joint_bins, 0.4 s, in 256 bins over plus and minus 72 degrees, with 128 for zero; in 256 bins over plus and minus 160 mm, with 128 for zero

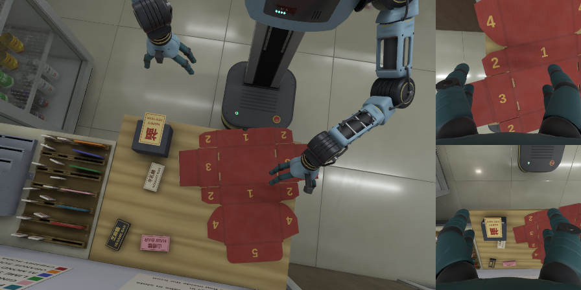R joints 31 105 -12 130 -67 96 125, 322 -347 1140, 0 1 -100, -1 100 1, 112, tips 19 -66 131, 19 66 131, -19 66 131, -19 -66 131. L joints 54 23 -54 86 45 -85 138, 585 86 957, 34 -13 -93, 0 -99 14, 112, tips 19 66 131, 19 -66 131, -19 -66 131, -19 66 131. Torso joints 757. Base. Camera 714 -137 1919, -21 -4 -98, -16 99 0

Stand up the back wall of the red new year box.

137 115 111 117 152 103 96 255 128 128 128 128 128 128 128 128 128 128 128 128 128 128 128 128 128 128 128 255 128 128 128 128 128 128 128 128 128 128 128 128 128 128 128 128
